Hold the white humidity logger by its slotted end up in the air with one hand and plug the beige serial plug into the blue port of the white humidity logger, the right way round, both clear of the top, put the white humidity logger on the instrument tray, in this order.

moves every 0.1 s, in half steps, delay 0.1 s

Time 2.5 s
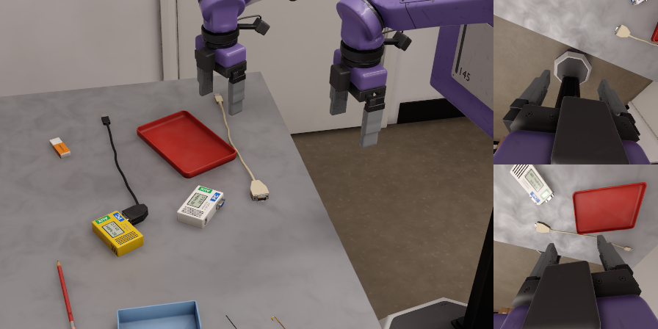C537 R489719582501600500433500574079e531680655 L547700538500600500460500592094e618619499

R467562372498470502500
R467566374498468502500
R469572378498466502500
R471580382498462502500
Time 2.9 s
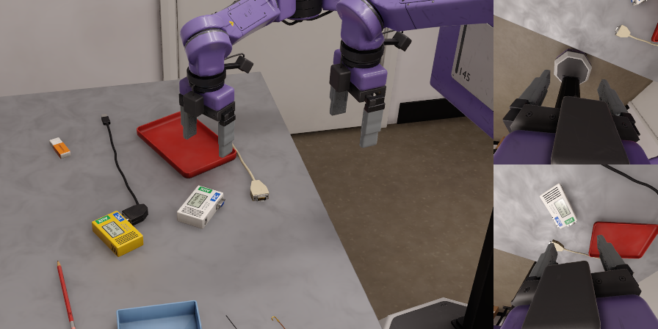C537 R483731558501600500420500560079e529684628 L547700538500600500460500592094e618619499

R477576405498462502500
R484568437500464502500
R492546469500474502500
hold
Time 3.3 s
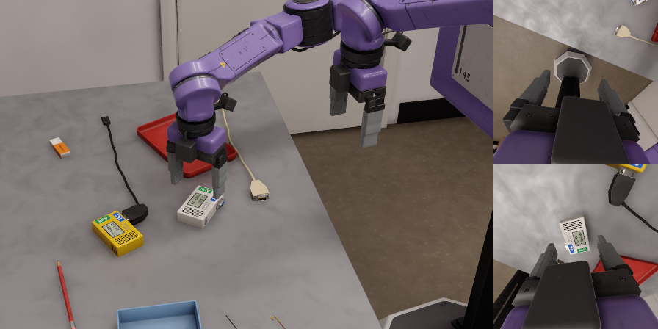C537 R480742546501600501410501544079e532687613 L547700537500600500460500592094e618619499

R498508498
hold
hold
hold
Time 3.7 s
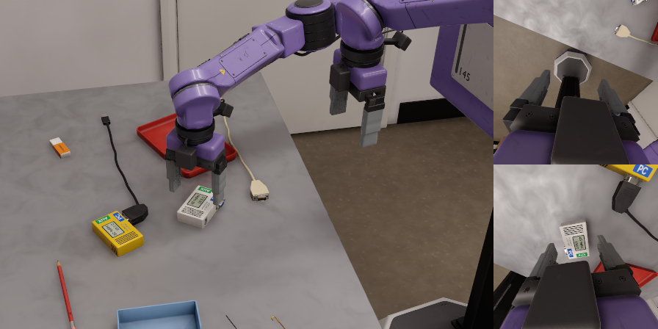C537 R480744545500600500408500540079e533688610 L547700538500600500460500592094e618619499

hold
R500520500
R502540500
R502560500
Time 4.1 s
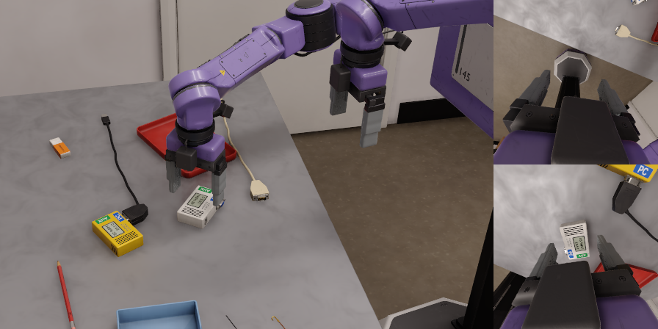C537 R480746545500600500408500540079e533689610 L547700538500600500460500592094e618619499

R502560500
R500550500
R500532500
R500516500
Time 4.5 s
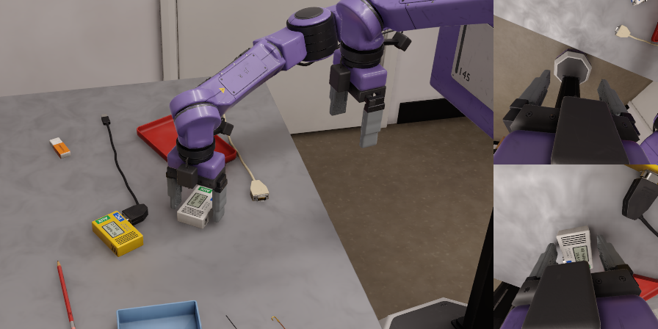C537 R480754545500600500408500540079e534692609 L547700538500600500460500592094e618619499

R500506500
R500502500
hold
R500500500500500500460
R500500500500500500460
R500500500500500500460
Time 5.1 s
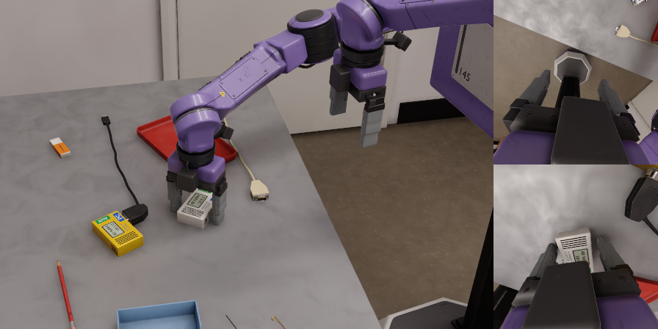C537 R480756545500600500408500540079e535693609 L547700538500600500460500592094e618619499

hold
hold
hold
R500500500500500500460
R500500500500500500460
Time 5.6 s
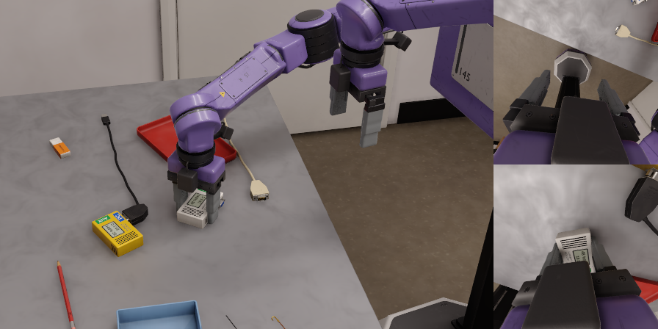C537 R480756545500600500408500540054e535693608 L547700538500600500460500592094e618619499

R500500500500500500490
R500500500500500500490
R500500500500500500490
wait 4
R504488496500496500500
R510474493500488500500
R521464483500462500500
R531464476500434500500
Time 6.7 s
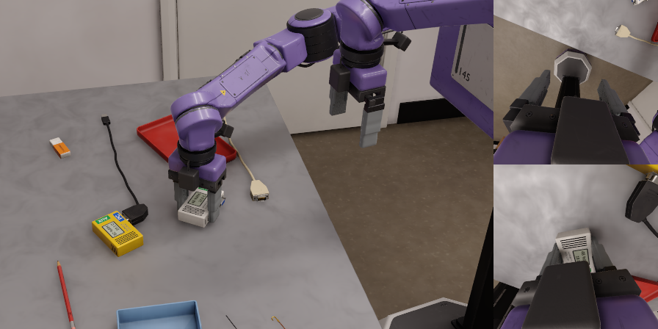C537 R481754544500600500407500537054e534693609 L547700538500600500460500592094e618619499

R538470470500414500500
R540476466500406500500
R540482466500404500500
R542488466500402500500
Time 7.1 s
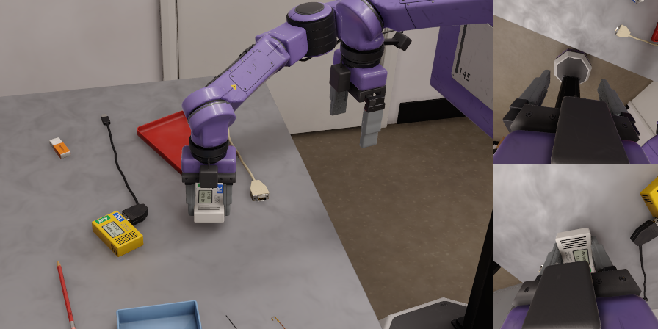C537 R488749539500600500401500483054e534689609 L547700538500600500460500592094e618619499

R542494466500402500500
R542496466500404500500
R542500466500404500500
R542502466500404500500
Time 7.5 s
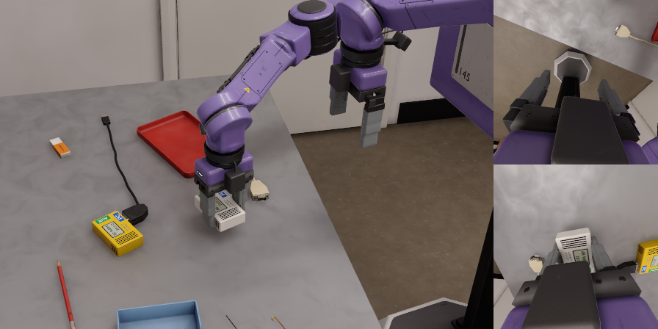C537 R494748534500600500421500439054e534688608 L547700538500600500460500592094e618619499

R540506466500404500500e507504478
R540510466500404500500
R540520466500406500500
R538528468500414500500
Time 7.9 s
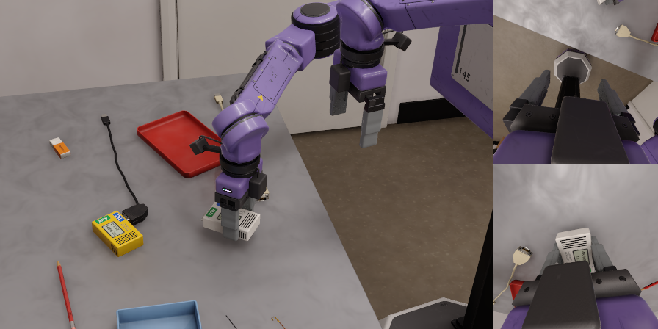C537 R501750528500600500472500404054e536688604 L547700538500600500460500592094e618620499

R529532478500440500500
R519528485
R506522494
R502516498
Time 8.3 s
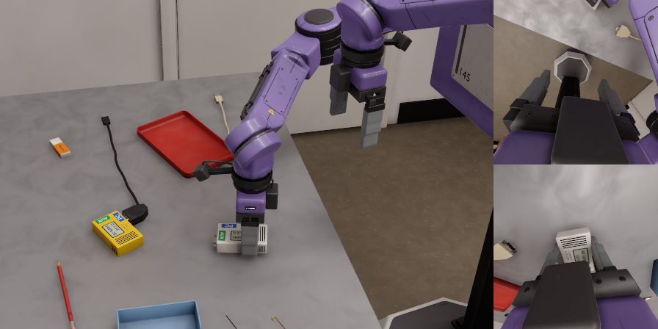C537 R505754525500600500498500400054e537690602 L547700538500600500460500592094e618620499

R500510500
R500506500
hold
hold
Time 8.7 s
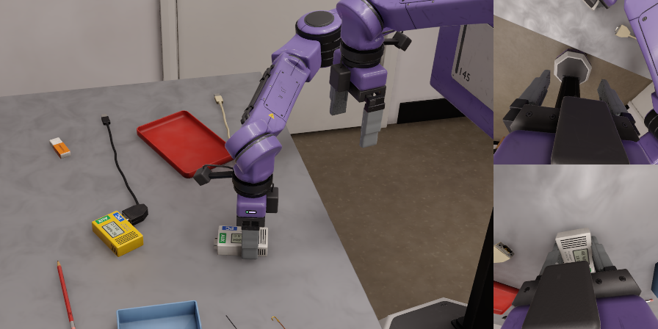C537 R505756525500600500497500400054e537691601 L547700538500600500460500592094e618620499

hold
R500500500500500500520
hold
hold
hold
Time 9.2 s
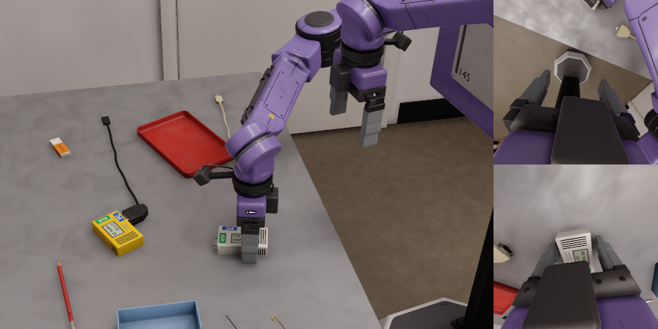C537 R505756524500600500498500400074e537691601 L547700538500600500460500592094e618620499

R500484502
R500458502
R501430520494482500500 L492508498500502502485
R503416548486450497500 L478524493500508504500
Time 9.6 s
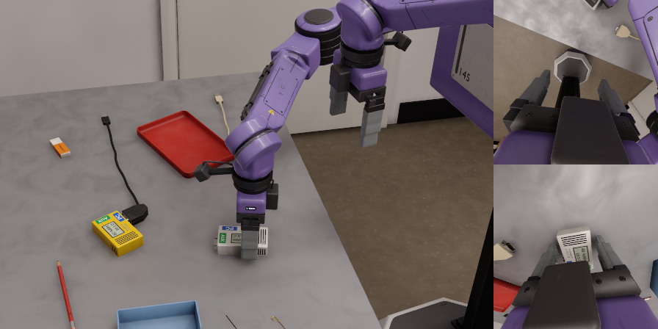C537 R505752525500600500498500400074e537690602 L547700538500600500460500592094e618620499

R506422576478422499500 L459546486500514508500
R507436591472404500500 L439564479499518510500
R507452593470400504481 L425576474499520512500
R507466591469398508500 L418580469499522514500e441550485
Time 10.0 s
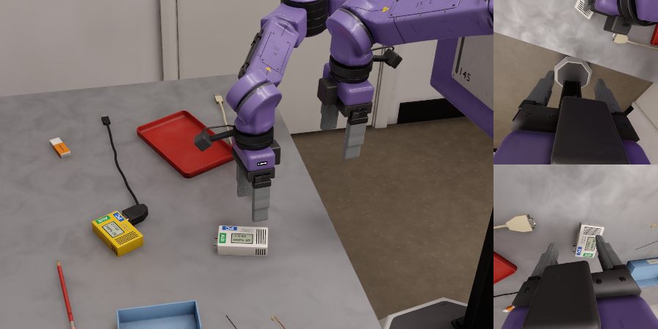C537 R506739538502599486545486412066e529684626 L539709535495600500468499595079e611624498

R507476585469400512500 L418582467499522516500e441556483
R509486583469400516500 L418582467499522516500
R507496581467402520500 L418582469497522516500
R508504579467404522500 L419584471497524516500
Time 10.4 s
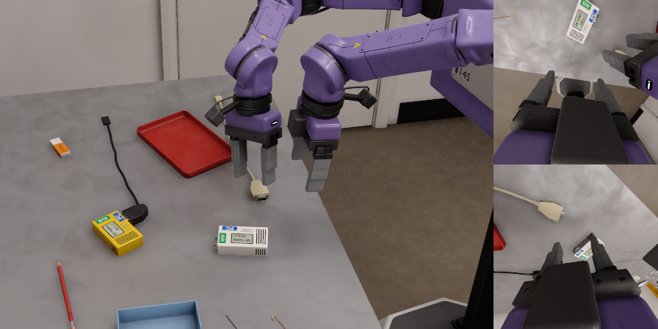C537 R507736550506596473582480447055e529685643 L527720530489599500479497598079e603631496

R508516573464406526500e532530604 L423588474495526518500
R508524563464408530500 L429594474495528518500
R508532544466418530500 L443586479495526518500
R507532526475438525500 L461570486497522516500
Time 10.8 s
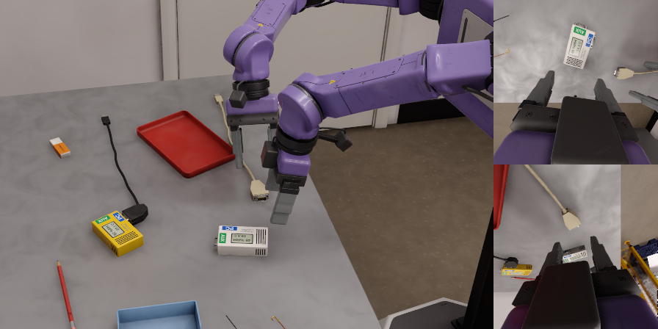C537 R508739563510589456599492507055e535690664 L513737525479598500496499600079e593645495

R505526510483460517500 L480546493497514512500e488528493
R504516502
hold
hold
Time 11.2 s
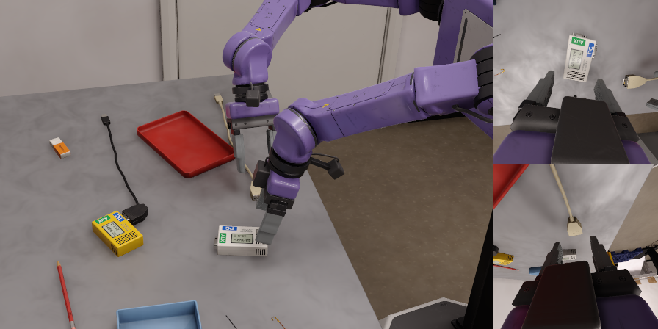C537 R509743564512587452597500525055e536692667 L511743524475597501502500600079e592648494

hold
hold
R500518496 L496520500
R503538490 L494540500
R505556486 L492560500
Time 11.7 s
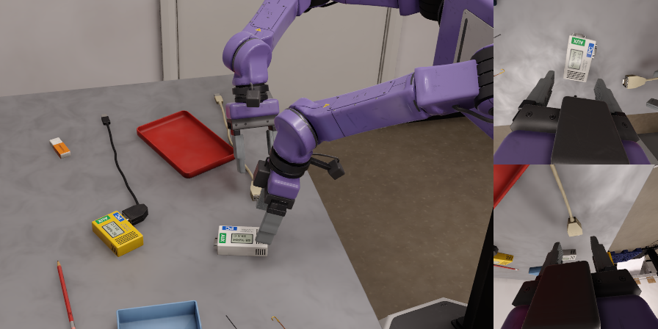C537 R509743564512587452597500525055e536692667 L510743524474597501502500600079e591648494

R503558484 L492562502
R503546488 L494550500
R502530492 L498532500
R502516496 L500516500
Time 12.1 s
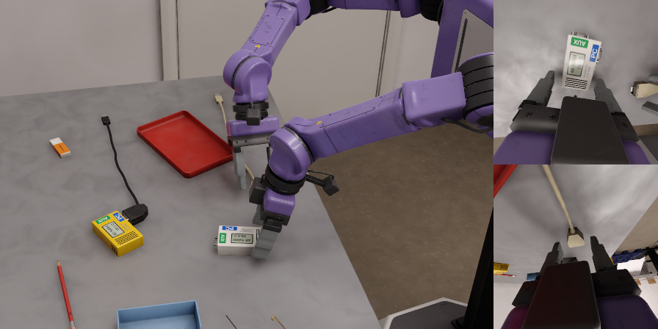C537 R509752562512587452597500525055e536695665 L509753524474597501502500600079e588654496

L500506500
hold
hold
R500500500500500500460 L500500500500502500460
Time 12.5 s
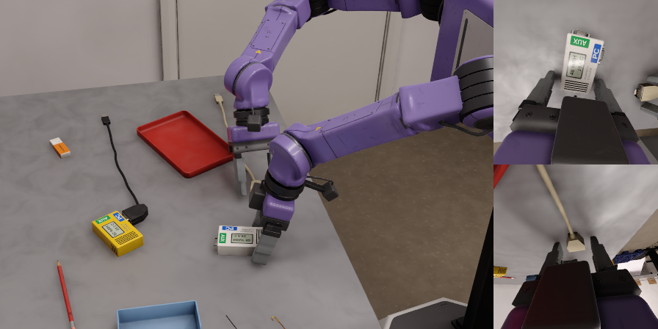C537 R510754561512587452597500524055e536696664 L509755524474597501502500600079e587655496

R500500500500500500460 L500500500500502500460
R500500500500500500460 L500500500500500500460
R500500498500500500490 L500500500500500500490
R500500498500500500490 L500500500500500500490
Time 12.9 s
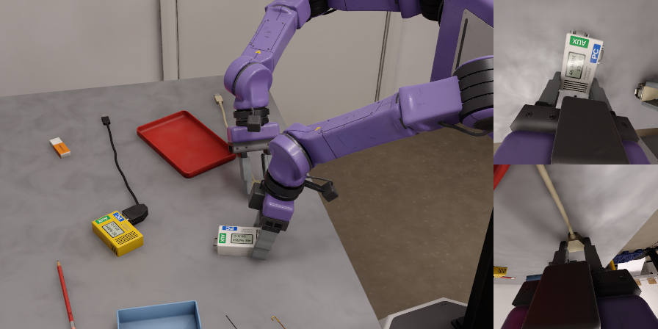C537 R510754561512587452597500524032e536696664 L509755524474597501503500600054e587655496

R500500498500500500490 L500500500500500500490
R500500500
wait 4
R500484500 L502478500
R500464502 L504454502e513476491
R498438504 L507422510500496500500e522454493
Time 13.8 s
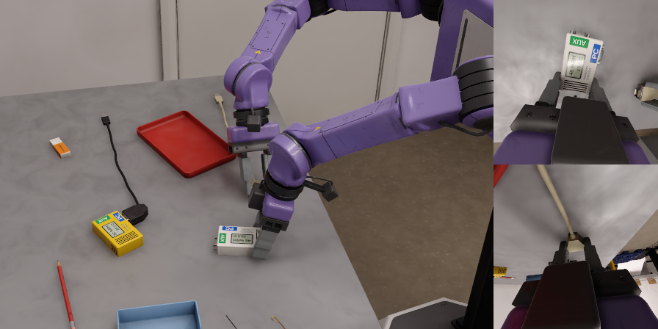C537 R510754561512587452597500524032e536696664 L509755524474597501503500600054e587655496

R496422506500502500500 L515404521500492500500e528442500
R489416511500504500500 L528402538500488500500
R481416515500506500500 L537412554500484500500
R469422516500510500500 L542436574500480500500
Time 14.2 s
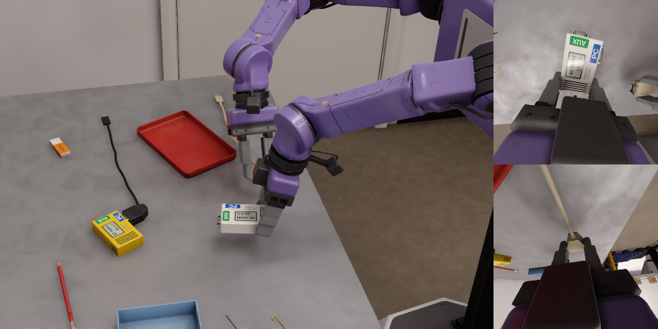C537 R509743562511587451597500523032e536692666 L511741527474597500499500600054e591646496

R461430512500512500500 L539458588500478500500
R466452494500512500500 L529480586500482500500
R479474479500510500500 L516492571500488500500
R493492474 L507498546
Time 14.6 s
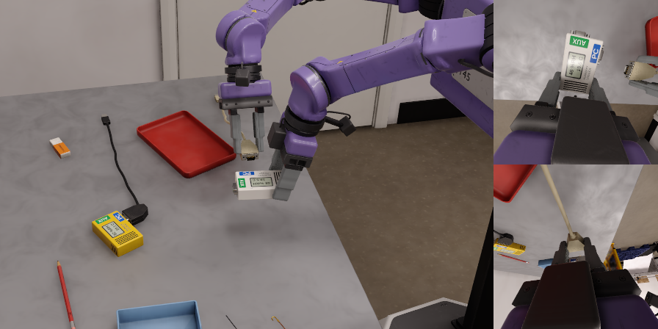C537 R503731563508587451599500517032e535687665 L518732542474597496487500599054e594636508

R497498480 Le495504512
L502498508
hold
hold
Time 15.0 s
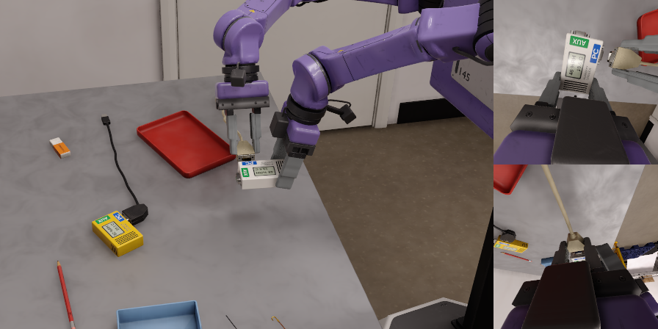C537 R502730560507587451599500515032e534687663 L518732546474597496485500599054e594636510

hold
L500500500
hold
hold
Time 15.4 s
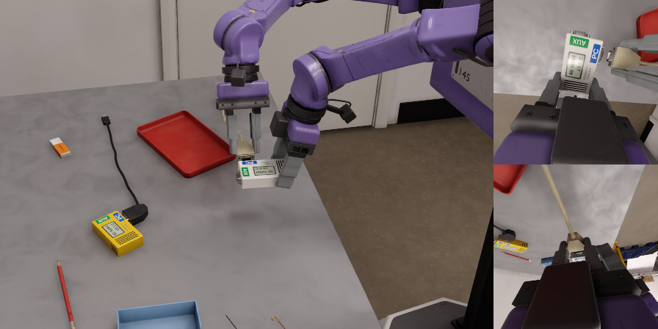C537 R502730560507587451599500515032e534687663 L518732546474597496485500599054e594636510

R504498494
R505496488500502500500
R505496484
R503498484
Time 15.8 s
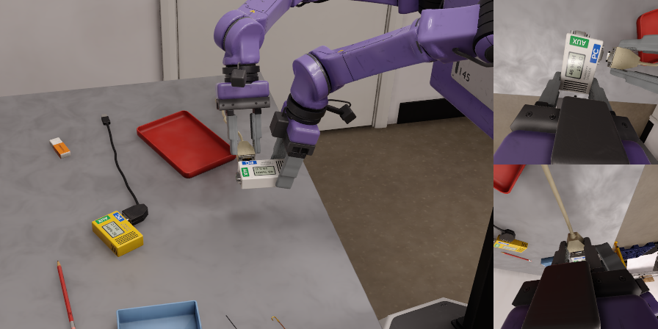C537 R503730560507587451599500515032e534687663 L518732546474597496485500599054e594636510

R503500488
R503500490
R502498492498500500500
hold
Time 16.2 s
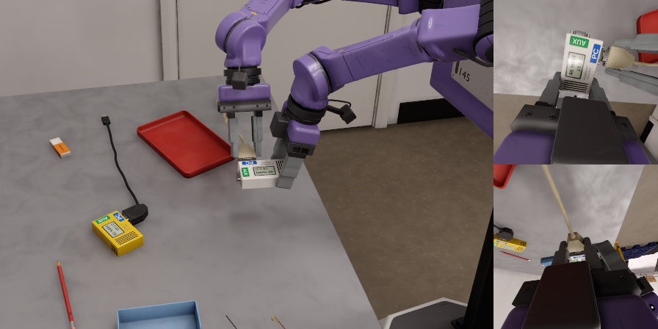C537 R503730557507587451599500514032e533687661 L518732546474597496485500599054e594636510

L500500502500500500500
hold
hold
R502498496498500500500 L500500506502504500500
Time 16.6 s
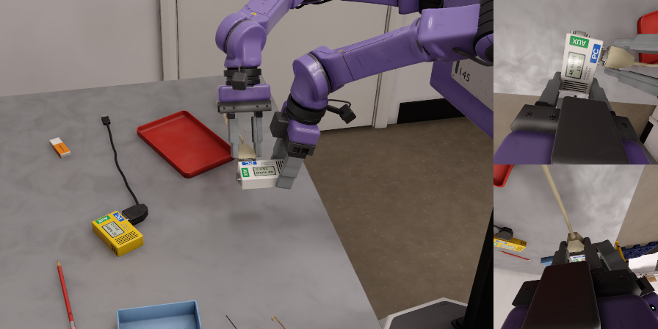C537 R503730557507587451599500514032e533687661 L518732546474597496484500599054e594636510

R502498494 L500500508502506500500
R503498490496500500500 L499500512504508500500
R505498486 L499500514504508500500
R505498484 L499500516504510500500
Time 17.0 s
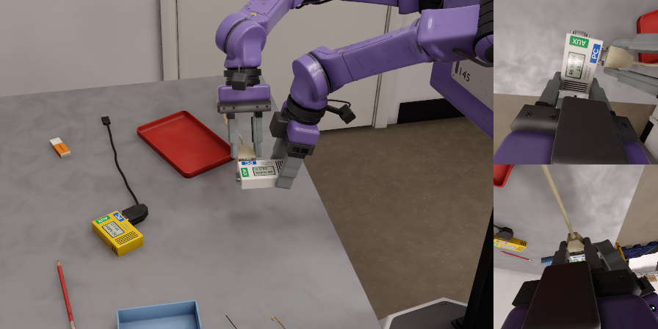C537 R503730557507587450599500513032e533687661 L518732546474597496485500599054e594636510

R505498482494498500500 L501498518
R507496480 L501498520504512500500
R507496480 L501498522
hold
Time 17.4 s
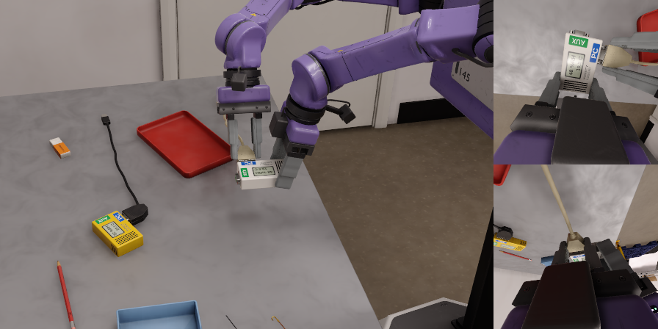C537 R503730556507586450599500513032e533687660 L518732546474597496486500599054e594637510

hold
R507498484 L501500520506512500500
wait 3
R505498486496500500500 L499498516504510500500
R503498490 L499498512502508500500
R502500494498500500500 L500498506502504500500
R502500498 L502500502502502500500
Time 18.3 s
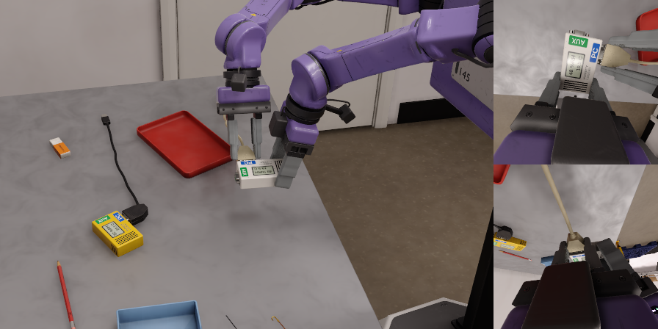C537 R502730556506587450599500513032e533687660 L518732546475597496486500599054e593637510

R502500500500500500500 L502500500500500500500
R500500502 L502500498500498500500
R500500504
hold
L500498496
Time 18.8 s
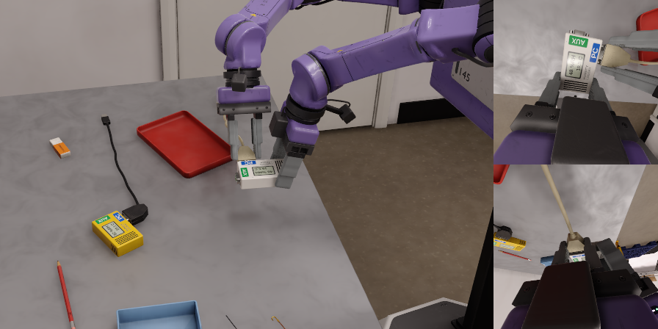C537 R503730556507586450599500514032e533687660 L518732546475597496486500599054e594637510

L500498496
hold
R500500502502500500500
hold
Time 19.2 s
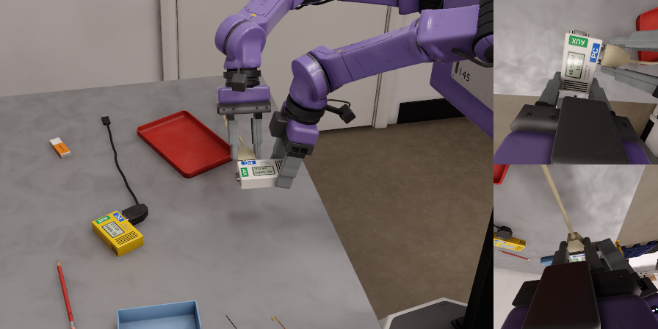C537 R503730556507586450599500514032e533687660 L518732546475597497486500599054e594637510

hold
hold
R500498502500500500513 L500498498
R500496502 L500498500500500502500
R499484510
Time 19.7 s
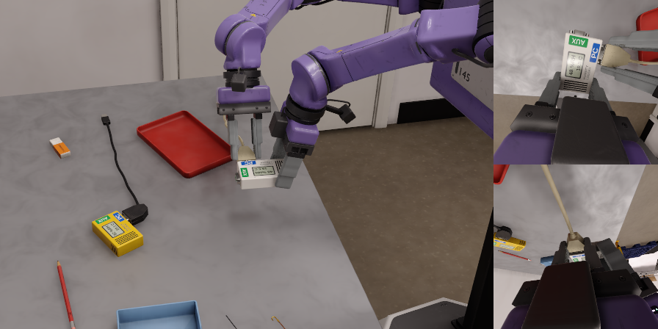C537 R503730556507586450599500514034e533687660 L518732546475597497486500599054e594637510

R499468520502500502500
R494444544505494510500e510480529
R490426564511486519500 L498502500500504500500
R488434573522472533500 L490512497500518500500
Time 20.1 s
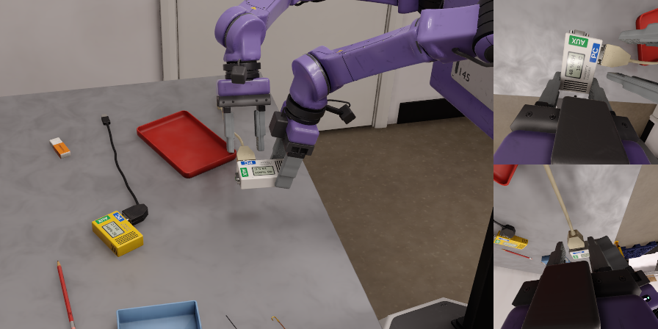C537 R502726559506587451599501514045e533685662 L518732546474597497486500599054e594636510

R490452570531462546500 L480526497500536500500e482540467
R491474562541452552500 L470536492500562500500e475564447
R489484553547448553500 L465546490500576500500e473580438
R489488553553446549500 L467570488500570502500e469588452
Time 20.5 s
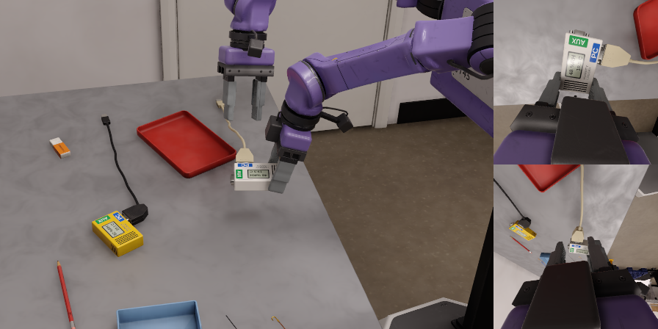C537 R500717571493593464592520534045e535678667 L515735546475597501503500600054e591641506

R489488555554448545500 L474592493500550502500e468588472
R491486554546458537500 L486592497500528502500e472570492
R491484546535470524500 L494572500
R494488528521484513500 L498544502
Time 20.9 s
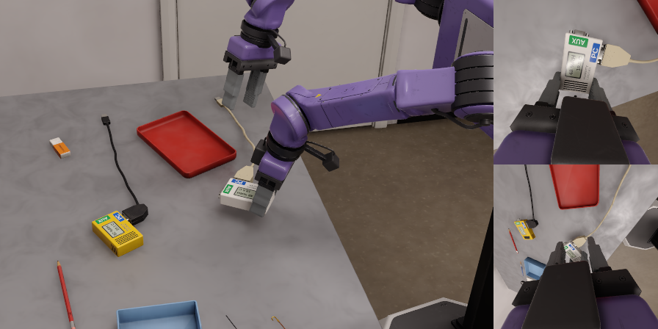C537 R498715579475596486571528565045e536671667 L510749544477597509536500593054e586656499

L502526502
L500512500
R500500500 L500508498
L500504500
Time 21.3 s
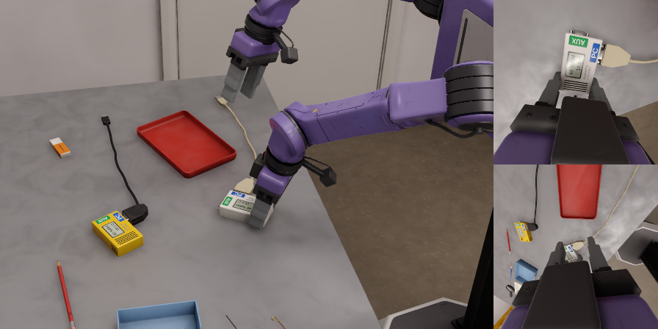C537 R498713583470595493564526572045e536668667 L510755544476597509538500593054e584659500

hold
hold
hold
R500500500500498500534 L500502500500500500513
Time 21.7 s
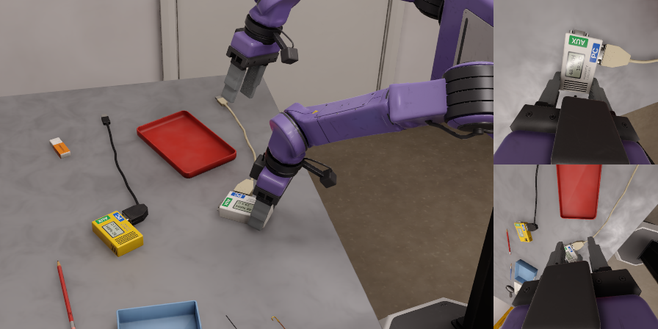C537 R498713583470595493565526572045e536668667 L510755544476597509537500593054e584659500

L502498500
L504484496
L511464491
L524438471
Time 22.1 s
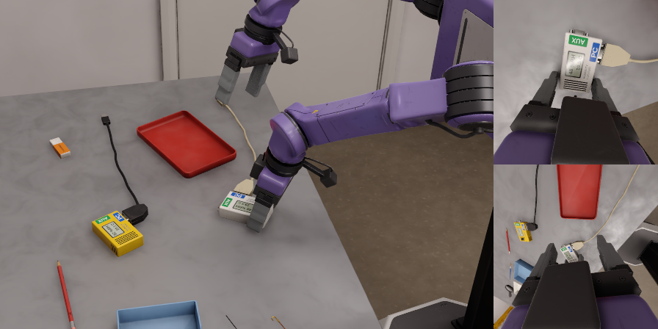C537 R498713583470595493564525573079e537668667 L510754544476597509537500593067e585659500

R502502496 L537422448
R507512480504496502500 L547420420e562442425
R516526459510492507500 L552430403e571452414
R526540429518488509500 L554446389e575468410
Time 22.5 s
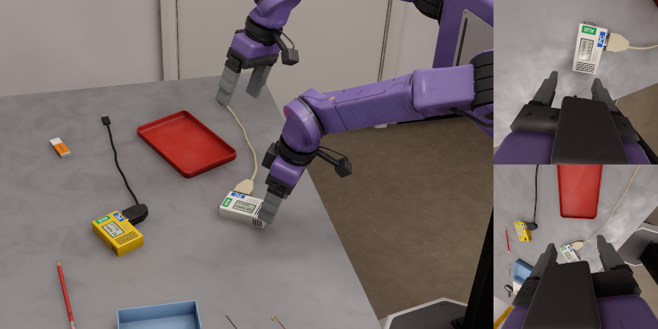C537 R498714582470595493563525573079e536668667 L516742536475597509537501593067e591650493

R533550408521484511500 L553458381
R538556396523482511500 L553466377
R540556392523482511500 L553470377
R542556394523482511500 L553468379e588500425
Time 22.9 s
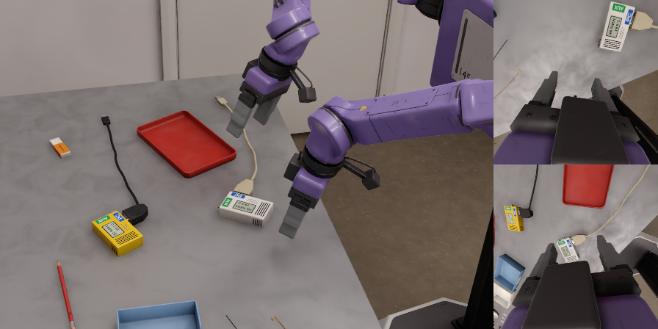C537 R503722567465593502555519581079e531667652 L525735516475596509537500593067e604645479

R540560396523480511500 L551468385
R534570402527478512500 L543470404
R527576413529478512500 L532476432
R515570441528480510500 L518486463
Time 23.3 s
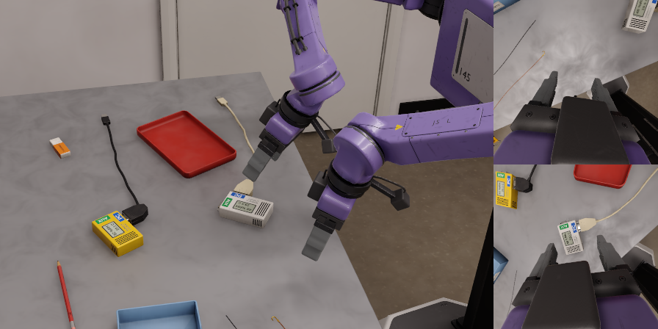C537 R510735548457589513543508590079e530668623 L533729497475596510537500593067e621645466

R504556468522484507500
R499534490
hold
R500504500
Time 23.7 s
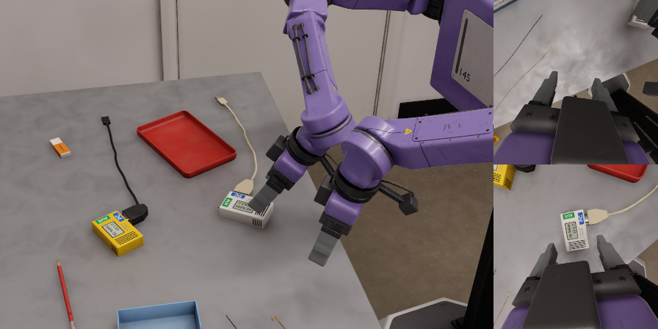C537 R511742544453586518537500593079e532670614 L534728495476597509537500593067e622645466

hold
hold
R496520502
R490540503
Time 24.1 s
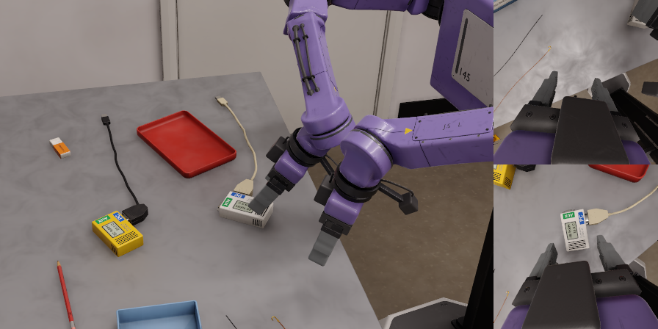C537 R511742544453586518536500593079e532670614 L534728495476597509537500593067e622645466

R486558505
R486558505
R488546503
R494530504
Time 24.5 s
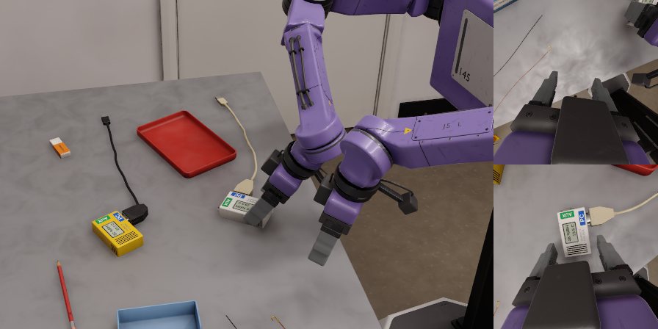C537 R509751545453587518537500593079e532674614 L534728495476597509537500593067e622645466

R496516502
hold
hold
hold
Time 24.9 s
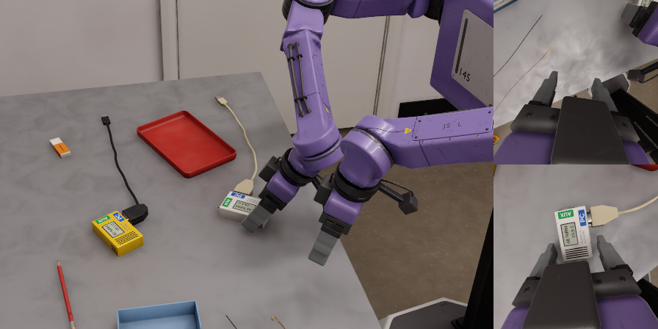C537 R508754545453586518536500593079e531677614 L534728495476597509537500593067e622645466

R500500500500500500460
R500502500500500500460
R500502500500500500460
R500502500500500500460
R500502500500500500490
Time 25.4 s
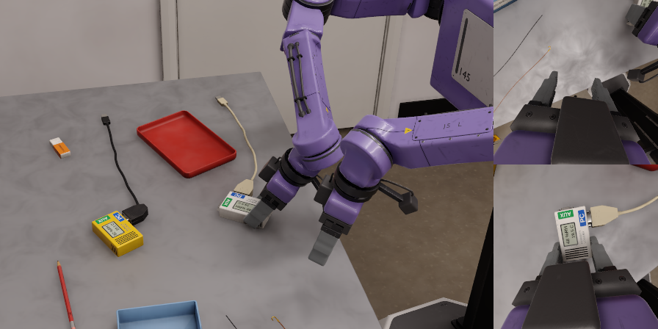C537 R508754545453586518537500593054e531677614 L534728495476597509537500593067e622645466

R500502500500500500490
R500502500500500500490
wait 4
R498474506e497490510
R493448514500498500500e495474526
R482416535500486500500e489454561
R471406558502470500500
